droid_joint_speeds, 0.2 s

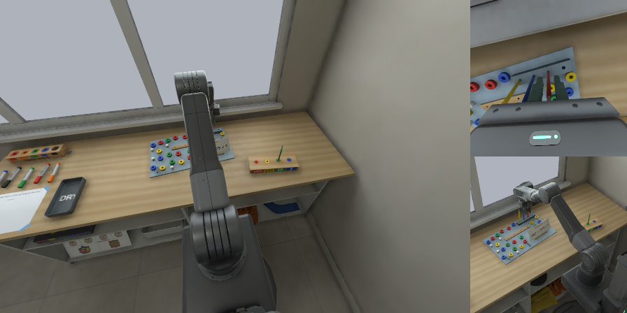R joints -2 72 38 0 69 8, 776 -45 83, -1 -1 -100, -10 -99 1, 22. Torso joints 485. Base. Head -11 49. Camera -90 -15 764, 64 -13 -76, -20 -98 0

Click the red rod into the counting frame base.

[0.00, 0.00, 0.00, 0.00, 0.00, 0.00, 1.00, 0.000, 0.000, 0.000, 0.00, 0.00, 0.00]
